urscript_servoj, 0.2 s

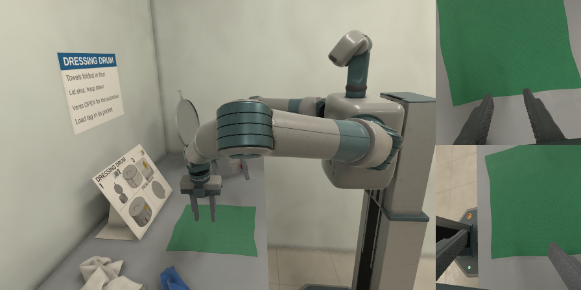R joints 87 46 -97 112 -67 66 -14, 489 -123 138, -28 44 -85, 89 -22 -40, 128. L joints 112 39 -126 112 -75 53 -28, 564 171 140, 0 -20 -98, -100 0 0, 48. Torso joints 711. Base. Camera 384 977 667, 14 -94 -31, -99 -14 -4
servoj([1.5262, 0.8106, -1.6918, 1.9473, -1.1647, 1.1594, -0.2451]) # right
rq_move(0) # right
servoj([1.9543, 0.6757, -2.2013, 1.9479, -1.3137, 0.9280, -0.4881]) # left
rq_move(160) # left
set_torso([0.711])
set_base([0.000, 0.000, 0.0000])

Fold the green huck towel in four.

servoj([1.5639, 0.7664, -1.7115, 1.9385, -1.2809, 1.1840, -0.2790]) # right
servoj([1.9533, 0.6754, -2.2015, 1.9475, -1.3137, 0.9278, -0.4884]) # left
